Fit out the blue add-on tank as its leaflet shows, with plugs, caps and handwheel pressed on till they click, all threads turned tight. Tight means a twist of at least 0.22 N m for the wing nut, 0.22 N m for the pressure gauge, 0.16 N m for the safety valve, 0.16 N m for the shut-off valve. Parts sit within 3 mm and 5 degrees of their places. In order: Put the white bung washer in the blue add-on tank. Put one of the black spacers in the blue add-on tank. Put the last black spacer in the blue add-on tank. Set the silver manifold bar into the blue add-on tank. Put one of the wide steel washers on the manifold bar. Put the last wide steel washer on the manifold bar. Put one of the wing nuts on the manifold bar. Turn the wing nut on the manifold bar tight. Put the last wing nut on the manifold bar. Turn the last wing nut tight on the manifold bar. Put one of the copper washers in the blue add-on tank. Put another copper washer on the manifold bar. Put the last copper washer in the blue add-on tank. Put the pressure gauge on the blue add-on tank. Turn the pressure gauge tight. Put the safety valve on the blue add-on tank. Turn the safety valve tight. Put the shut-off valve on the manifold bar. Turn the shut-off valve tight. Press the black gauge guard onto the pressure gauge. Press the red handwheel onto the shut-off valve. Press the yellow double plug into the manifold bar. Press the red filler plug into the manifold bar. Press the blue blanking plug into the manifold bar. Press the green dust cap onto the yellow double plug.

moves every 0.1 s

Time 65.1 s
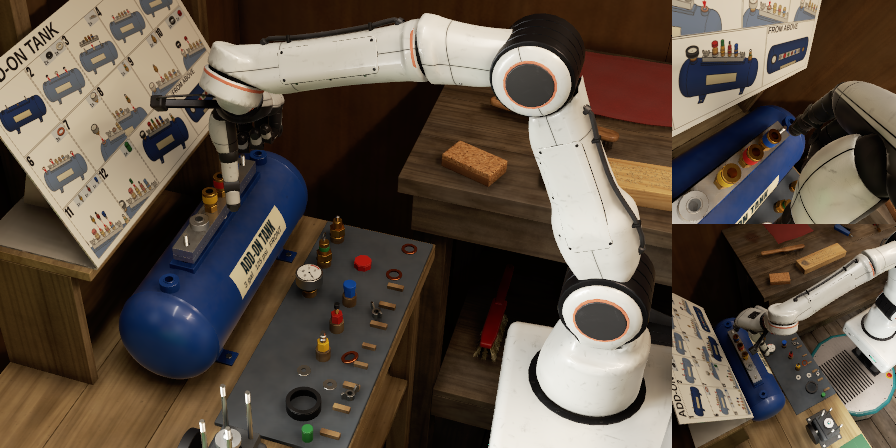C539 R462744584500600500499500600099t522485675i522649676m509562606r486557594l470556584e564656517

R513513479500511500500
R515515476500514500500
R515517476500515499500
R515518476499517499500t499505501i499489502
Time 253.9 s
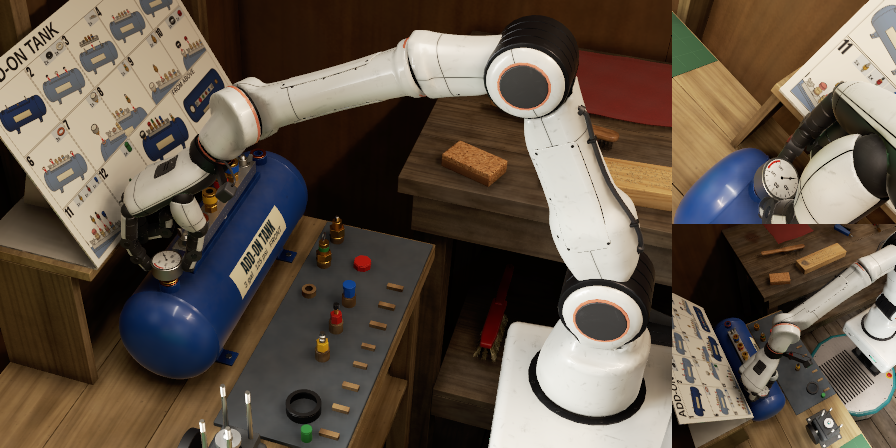C539 R437758545501600499400501509023t521535676i522597678m509562591r486559581l469559573e562656518

R501500498501519500500m500502498r500502498
R501500498501519500500
R501500498502519500500
R501500498502515500500
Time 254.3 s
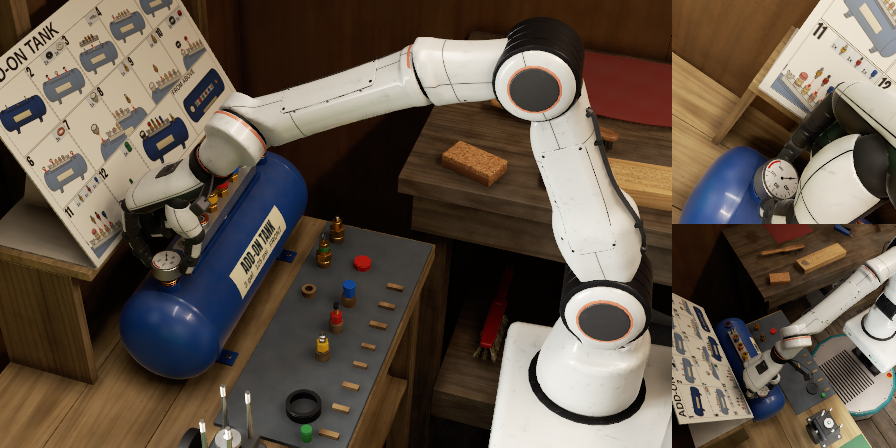C539 R437758545500600499407500536024t521535676i522597678m509564589r486560580l469559573e564655515

R501500498501508500500
hold
hold
R501500498501509500500
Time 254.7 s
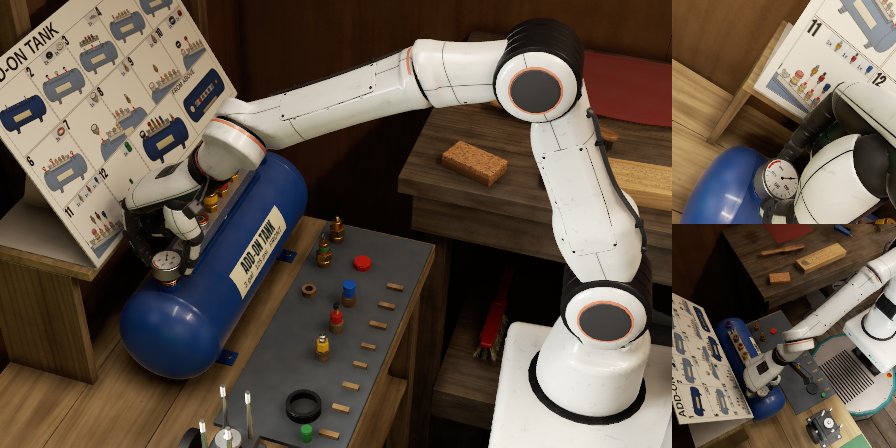C539 R437758545500600499409501542024t521535676i522597678m509564589r486560580l469559573e564655514

R501500498501518500500
R501500498501517500500
R501500498501509500500
hold
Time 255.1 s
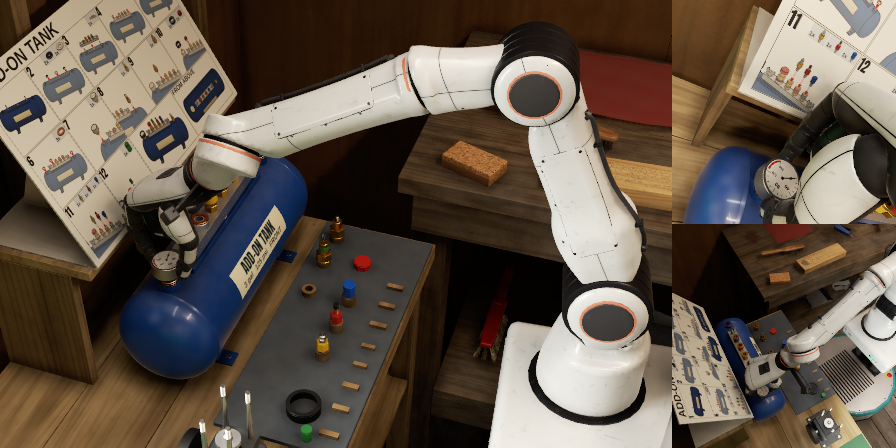C539 R437758545500600500419500559024t520535676i522597678m509564589r486560580l469559573e562656512

hold
R501500499500510500500
R501500499500521500500t506532490r499501499
R501500498501525500500
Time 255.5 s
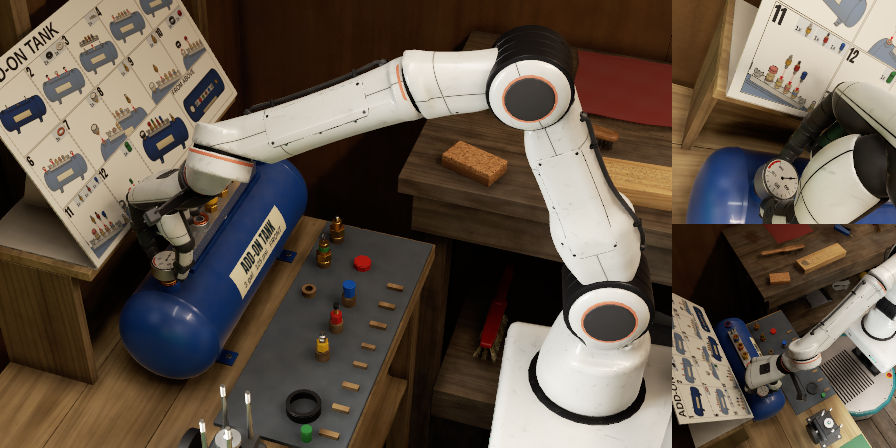C539 R437758545500600499433501574024t521535676i522597678m509564589r486561579l469559572e561656511

R501500498501523500500
R500500498501513500500
hold
hold
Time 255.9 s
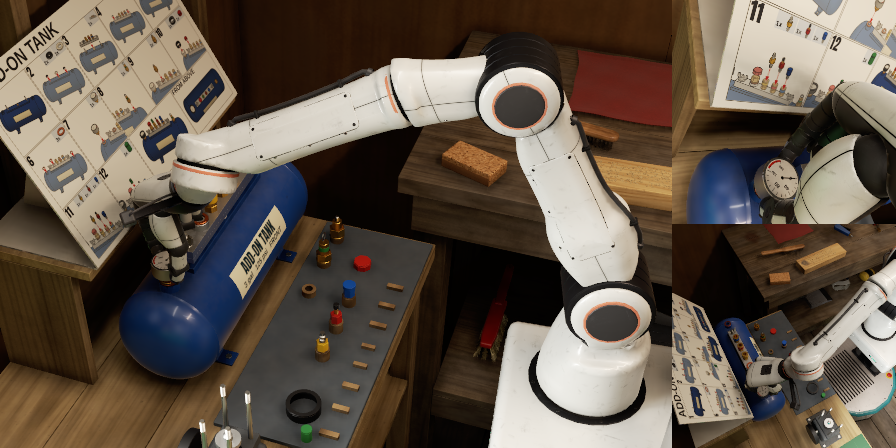C539 R437758545500600500446500584024t521535676i521597678m509564589r485561579l469559572e557658510

Rt504525494i504475493
Rt501508498i501491498
Rt500499500i500501500
Rt500499500i500501500
Rt500498500i500501500
Rt500498500i500501500
Rt500495500i500505500m500499503r500499502l500499502
